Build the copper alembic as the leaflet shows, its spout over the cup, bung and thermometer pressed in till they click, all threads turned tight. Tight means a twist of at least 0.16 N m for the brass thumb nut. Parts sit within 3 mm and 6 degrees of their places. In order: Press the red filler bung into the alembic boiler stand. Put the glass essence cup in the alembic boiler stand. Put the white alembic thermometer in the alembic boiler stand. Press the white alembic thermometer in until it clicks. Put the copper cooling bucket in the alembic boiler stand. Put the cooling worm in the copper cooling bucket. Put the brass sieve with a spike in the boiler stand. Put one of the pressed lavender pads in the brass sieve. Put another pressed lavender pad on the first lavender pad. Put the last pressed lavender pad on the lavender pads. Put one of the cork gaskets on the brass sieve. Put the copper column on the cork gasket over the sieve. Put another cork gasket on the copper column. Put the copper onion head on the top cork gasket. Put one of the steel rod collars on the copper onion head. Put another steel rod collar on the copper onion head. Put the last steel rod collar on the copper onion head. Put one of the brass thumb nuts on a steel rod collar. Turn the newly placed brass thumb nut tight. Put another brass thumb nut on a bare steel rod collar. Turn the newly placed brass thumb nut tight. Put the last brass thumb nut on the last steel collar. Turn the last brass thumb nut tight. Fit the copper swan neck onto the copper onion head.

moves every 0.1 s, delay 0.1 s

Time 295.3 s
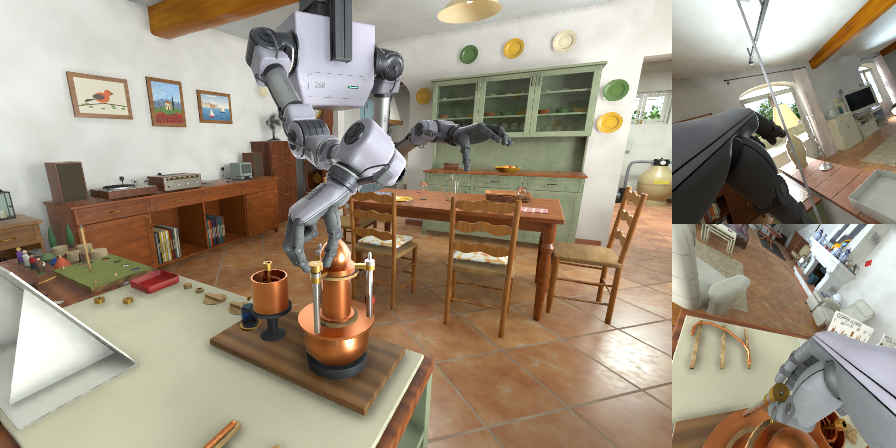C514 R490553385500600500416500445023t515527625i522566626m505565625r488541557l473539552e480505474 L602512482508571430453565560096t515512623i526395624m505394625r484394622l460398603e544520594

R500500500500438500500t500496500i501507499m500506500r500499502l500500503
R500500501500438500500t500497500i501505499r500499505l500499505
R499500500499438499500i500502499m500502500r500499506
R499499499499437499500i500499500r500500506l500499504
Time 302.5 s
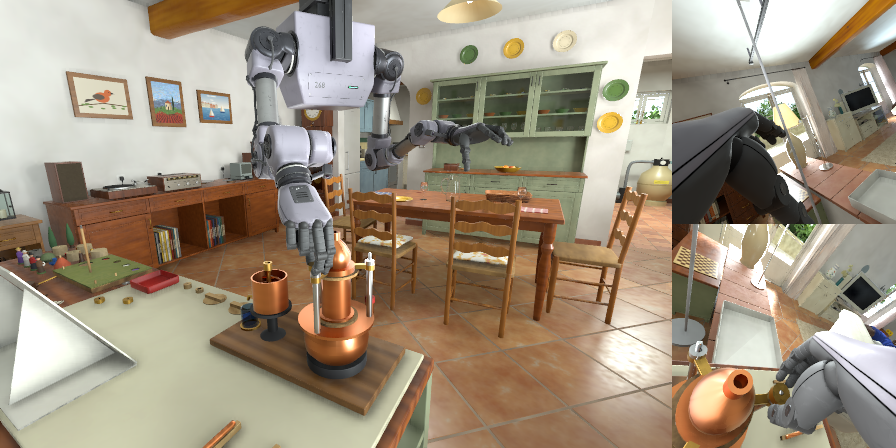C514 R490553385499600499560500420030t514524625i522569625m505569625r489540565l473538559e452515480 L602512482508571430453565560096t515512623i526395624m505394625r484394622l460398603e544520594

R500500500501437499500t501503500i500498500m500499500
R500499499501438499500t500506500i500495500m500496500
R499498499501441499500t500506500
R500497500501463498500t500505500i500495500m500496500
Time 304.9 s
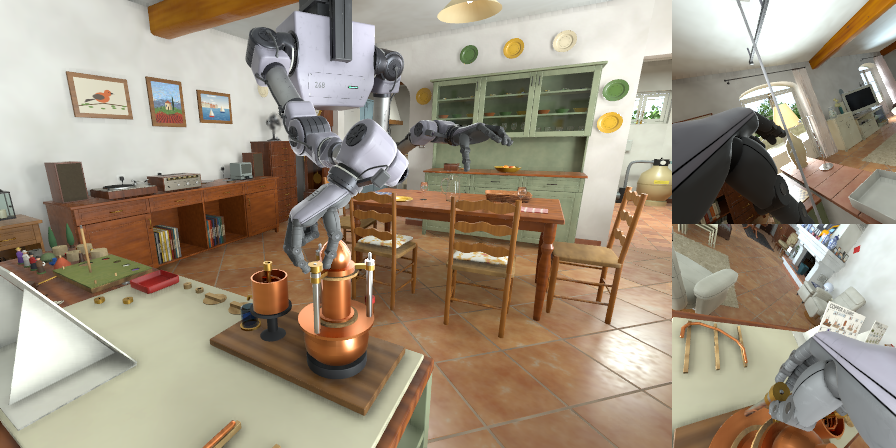C514 R491553384501600498403501476022t515528625i522565626m505565625r488542557l473539553e484497467 L602512482509570430453565559096t515512623i526395624m505394625r484394622l460398603e544520594

R500502503501448501500t500499500i500502500
R500501501500440501500t499497500i500504500m500503500
R500500500500437500500t499496500i500504500m500504500
R499499500500438500500t500497500
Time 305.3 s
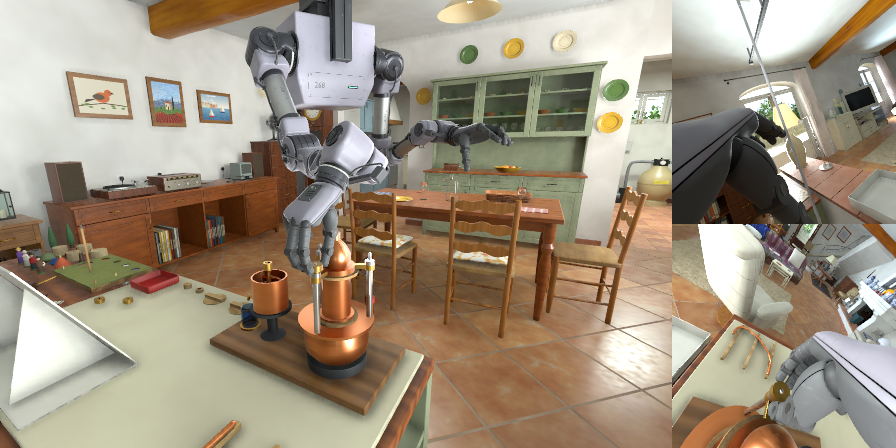C514 R491553385501600500440500420026t515526625i522568626m505567625r488542557l473539553e477509479 L602512482508571430453565560096t515512623i526395624m505394625r484394622l460398603e544520594

R499499500500438500500i500501500r500499501
R500500500500437500500r500499504l500499503
R500500500500438499500i500499500r500499506l500499505
R500499499500438499500r500499506l500499505
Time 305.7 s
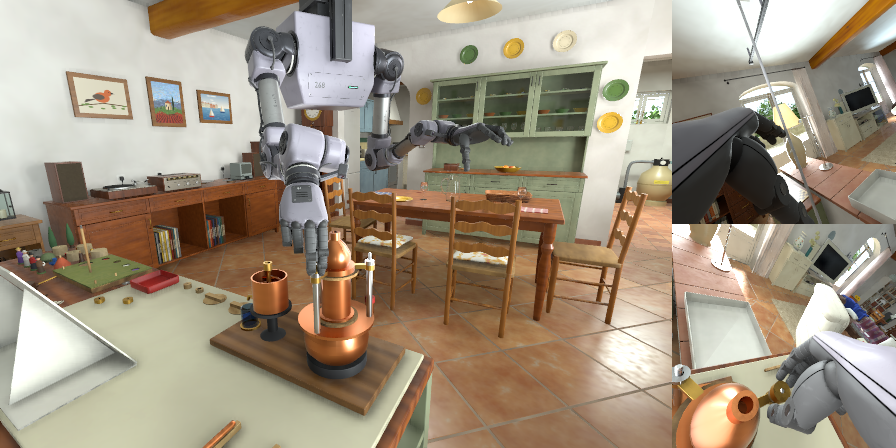C514 R491553385500600501535501406030t515524625i523570626m505569625r489540561l473538556e457516483 L602512482508571430453565560096t515512623i526395624m505394625r484394622l460398603e544520594

R500499499500438499500r500500504
R500500499501439499500t500502500i500498500r500500503l500500502
R500499499501438499500t500505500i500495500m500496501
R499498499501438499500t500506500i499494500
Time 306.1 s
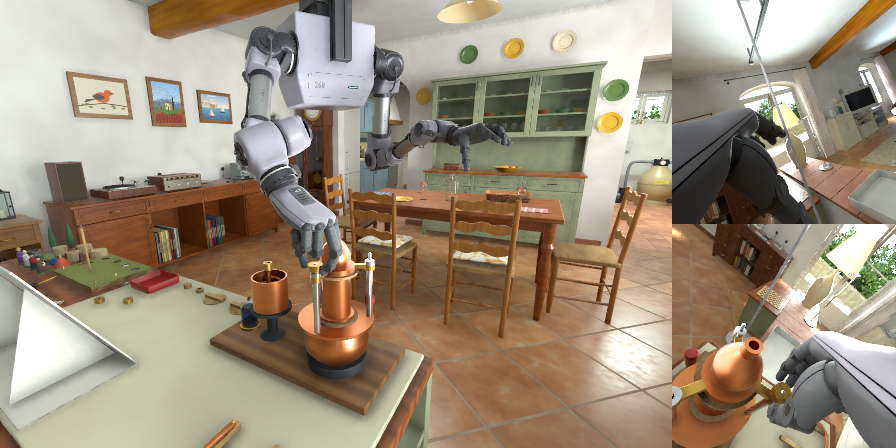C514 R490553385499600500594501467027t515526625i522568626m505568625r489540566l473538559e447508468 L602512482508571430453565560096t515512623i526395624m505394625r484394622l460398603e544520594

R500498499501473498500t500505500i499494500m500495500
R500499500501520499500t500500499m500494500
R500502503501552500500t500501499i500499499m500494499
R500501501501560499500t500504499i500496499m500499499
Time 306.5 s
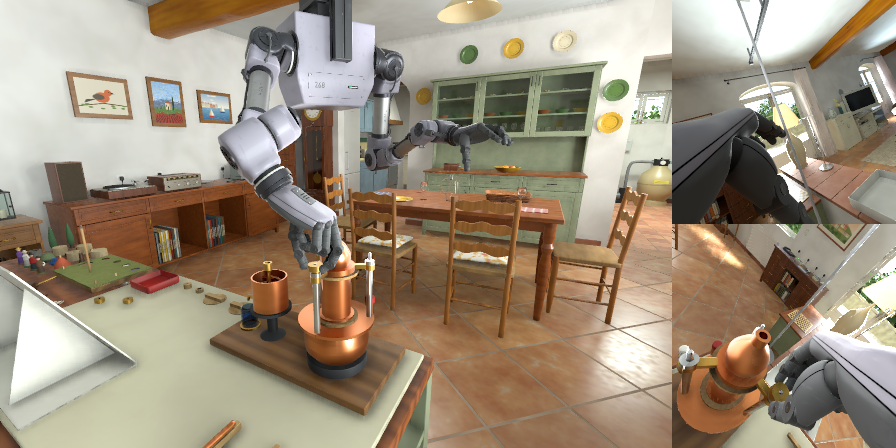C514 R491553385499600501592501460022t515527624i522564626m505564626r489540566l473538559e447509469 L602512482508571430453565560096t515512623i526395624m505394625r484394622l460398603e544520594

R499501500500562499500t501511498i500494498m500496497r500500499l500500499
R499501500500562500500t502517496i499491498m500492496r500500497l500500497
R500500500500562501500t502519495i499489497m500490496
R500500500500563501500t502517495r500500497
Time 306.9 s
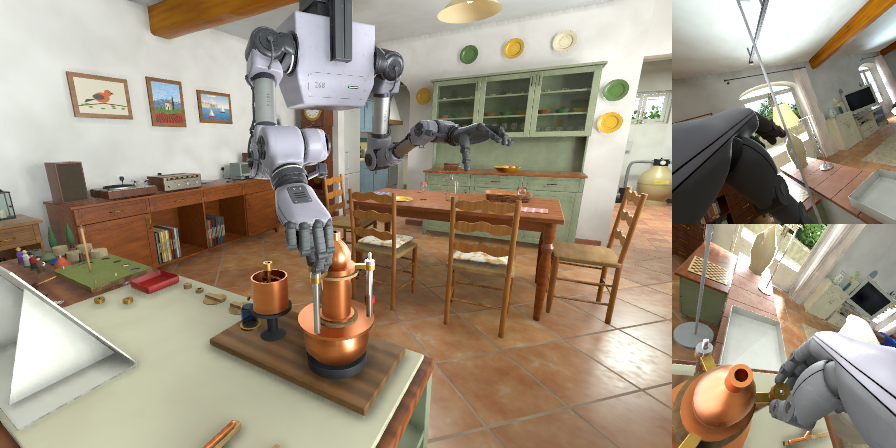C514 R491553385502600501527500404019t515530624i522564626m505564625r489540564l473538557e457516484 L602512482509571430453565560096t515512623i526395624m505394625r484394622l460398603e544520594

R500500500500563501500i499488496r500500497l500500498
R500501500500562501500l500500498
R500501500501562502500m500490496r500500497l500500498
R499500500501562502500t502515496i499490497m500491497l500500498
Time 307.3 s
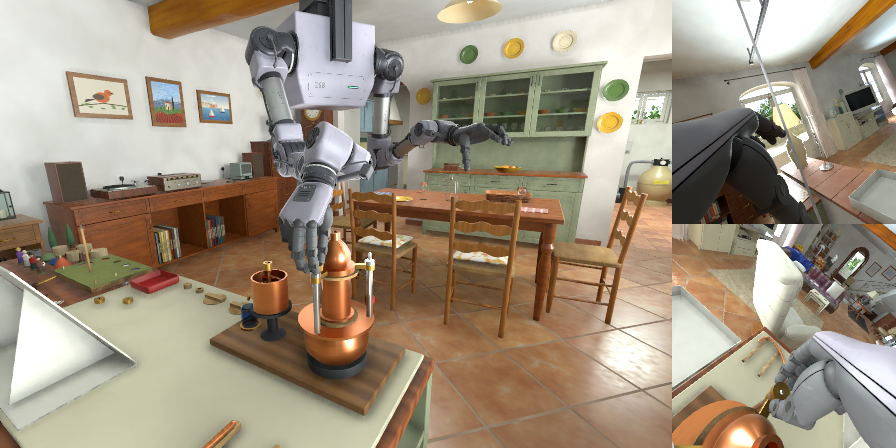C514 R491553385502600499442501419019t515530624i522564626m505564625r489540560l473538555e474511481 L602512482509571430453565560096t515512623i526395624m505394625r484394622l460398603e544520594

R499500501501560501500t501507498i500496499m500496499r500500499l500500499
R500500501500559501500t500501500i500501500m500501500r500500502l500500501
R500500501500544501500t499500500r500500502
R499500501501523501500t499500500i500501500m500501500
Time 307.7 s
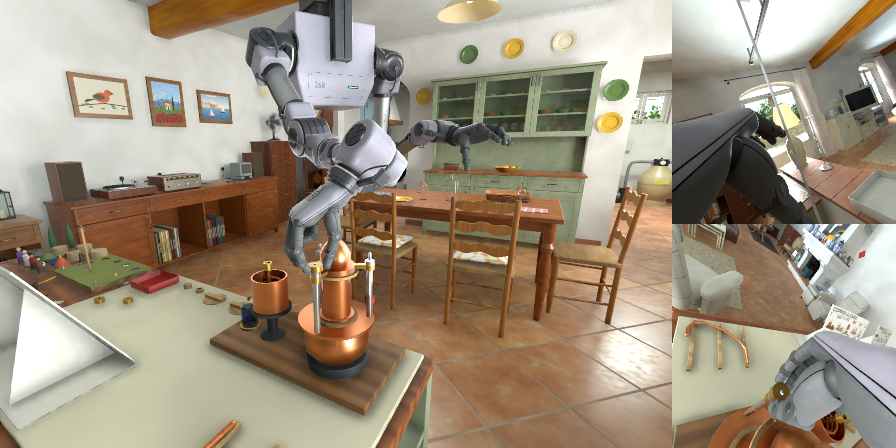C514 R491553384500600498401500483022t515528625i522565626m505566626r489540561l473538555e485495465 L602512482509571430453565560096t515512623i526395624m505394625r484394622l460398603e544520594

Rt500499500m500501500
Rt501499500i500501500m500502500
Rt501496500i501505500m500504500r500500501l500500501
Rt500496499r500500503l500500503
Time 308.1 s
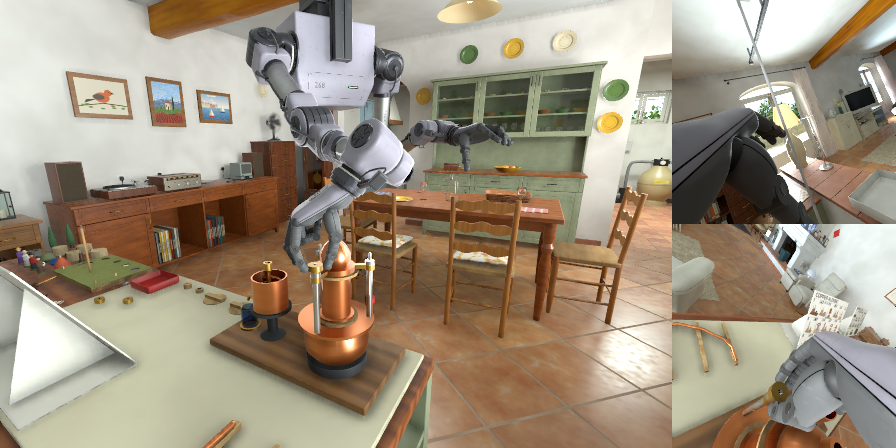C514 R490553385500600499401500489026t515526625i522567626m505567626r489540561l473538555e486493463 L602512482508571430453565560096t515512623i526395624m505394625r484394622l460398603e544520594

Ri500503499r500500504l500500503
R500499500500496500500t500499500l500500503
R501499499500477500500t500501501i500499500r500500502
R501500499500455500500t500501500
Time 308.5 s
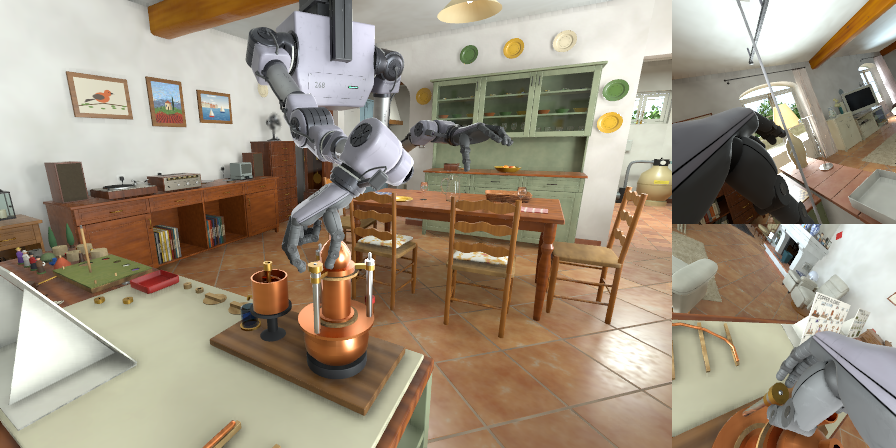C514 R491553384500600499403500477031t515523625i523570625m505569626r489540565l473538559e484497466 L602512482508571430453565560096t515512623i526395624m505394625r484394622l460398603e544520594

R500502501500442500500t500501500
R500500500500438500500
R500499500499437500500
R499499500499438500500
